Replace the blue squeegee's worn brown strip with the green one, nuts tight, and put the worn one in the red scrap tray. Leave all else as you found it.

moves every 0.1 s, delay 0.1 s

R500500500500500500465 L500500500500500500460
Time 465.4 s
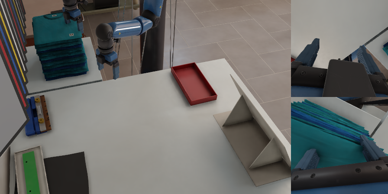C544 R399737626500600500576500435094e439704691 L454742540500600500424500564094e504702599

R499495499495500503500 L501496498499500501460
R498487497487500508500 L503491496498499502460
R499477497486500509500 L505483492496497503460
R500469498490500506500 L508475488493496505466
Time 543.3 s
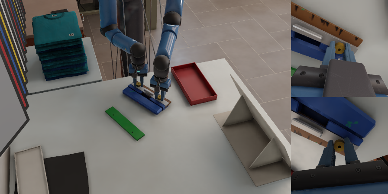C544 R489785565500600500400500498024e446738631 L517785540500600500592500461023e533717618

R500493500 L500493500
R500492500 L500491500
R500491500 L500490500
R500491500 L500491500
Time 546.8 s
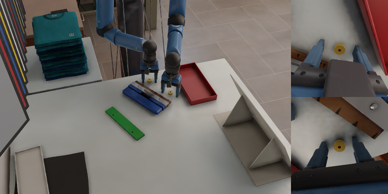C544 R504793581500600500400500498058e441738631 L532793557500600500592500461072e541729636

R500495500 L500495500
R500488500 L500488500
R499479501500502500500 L499478500500502500500
R497470501500506501500 L498468500500505500500
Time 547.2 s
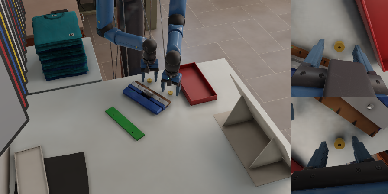C544 R504789581500600500400500498058e441738631 L532789557500600500592500461072e541729636

R492472503500517501500 L495468499500516500500
R486484506500533500500 L491479498500533500500
R480493508501543500500 L487490498500544500500
R478497508501546500500 L486496498500547500500
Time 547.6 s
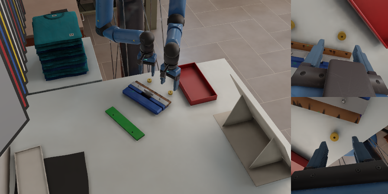C544 R499779583500600500406500534058e439737632 L529778556500600500572500431072e540729635

R478499508500548500500 L486498499500548500500
R479499508500548501500 L486499498500548500500
R479499509500547501500 L486499498500548500500
R479499508500547500500 L486499498500548500500
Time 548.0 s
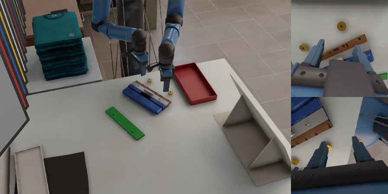C544 R489778587500600500453500588058e433735640 L523777555500600500506500400072e538728634

R479499508500548500500 L487499498500547500500
R479499508500547501500 L486499498500547500500
R480499508500545501500 L486499498500548500500
R482499507500542500500 L486498498500548500500
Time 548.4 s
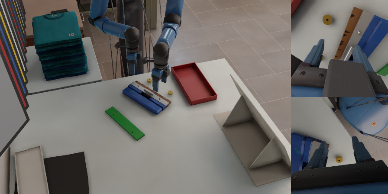C544 R480778590500600500524500597058e428731649 L516776554500600500438500422072e535727632

R485499506500533500500 L486498498500548500500
R490499505500523500500 L487499498500548500500
R495499502500513500500 L487499498500548500500
L486499497500548500500
